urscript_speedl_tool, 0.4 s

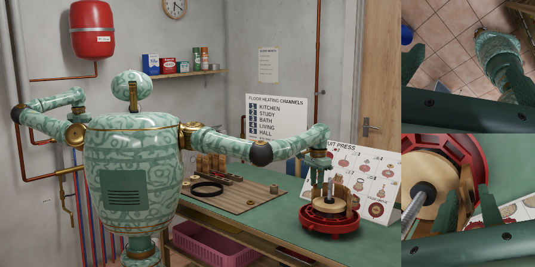R 452 557 1500, -1 100 1, -42 -2 91, 28. L -619 419 1925, 0 100 0, 99 0 -11, 110. Base. Camera 714, -1 21 98, 100 3 0

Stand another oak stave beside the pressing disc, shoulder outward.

speedl(in_tool([0.013, 0.115, -0.085, 0.00, 0.00, -0.24]), a=5) # right
rq_move(190) # right
speedl(in_tool([0.000, 0.000, 0.000, 0.00, 0.00, 0.00]), a=5) # left
rq_move(0) # left
set_base([0.000, 0.000, 0.000])
